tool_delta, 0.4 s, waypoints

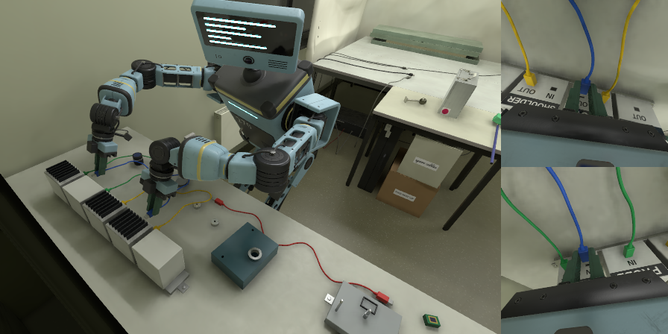R -507 656 752, -20 93 -31, 80 -2 -60, 16. L -265 653 574, -25 93 -26, 81 6 -58, 16. Base. Camera 729, 4 62 78, 100 -7 0

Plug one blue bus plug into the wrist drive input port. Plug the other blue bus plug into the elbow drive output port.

R499501509500500500484 L499501509500500500484 B500500500
